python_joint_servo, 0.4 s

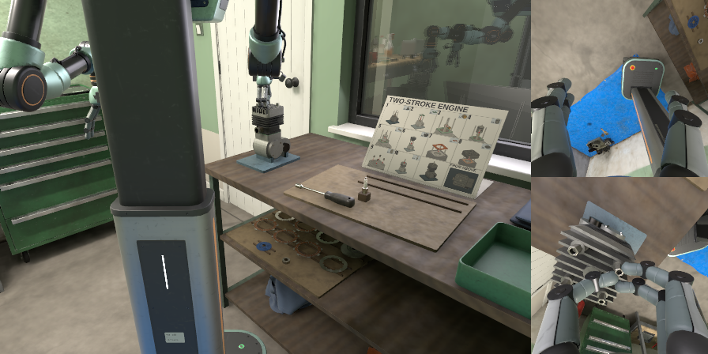R joints 30 -4 71 -3 -100 -164, 598 -216 237, 0 0 -100, -97 26 0, 0, tips 0 -10 129, 12 11 131, -12 1 127. L joints -30 12 134 11 -103 99, 277 253 239, 0 0 -100, 0 -100 0, 126, tips 0 75 145, 12 -74 147, -12 -74 147. Torso joints 943. Base. Camera -784 -250 540, 92 3 -40, 2 -100 -2
right.servo_j([0.523, -0.065, 1.239, -0.061, -1.739, -2.862])
right.gripper.move(0.000)
right.move_thumb(0.000, -0.010, 0.129)
right.move_index(0.012, 0.011, 0.131)
right.move_middle(-0.012, 0.001, 0.127)
left.servo_j([-0.519, 0.211, 2.347, 0.197, -1.793, 1.723])
left.gripper.move(0.126)
left.move_thumb(0.000, 0.075, 0.145)
left.move_index(0.012, -0.074, 0.147)
left.move_middle(-0.012, -0.074, 0.147)
torso.move(0.943)
base.move(0.000, 0.000, 0.000)

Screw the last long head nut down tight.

right.servo_j([0.525, -0.060, 1.237, -0.059, -1.732, -2.380])
right.move_thumb(0.000, -0.001, 0.123)
right.move_index(0.012, -0.001, 0.124)
right.move_middle(-0.012, 0.000, 0.126)
left.servo_j([-0.521, 0.208, 2.349, 0.194, -1.794, 1.721])
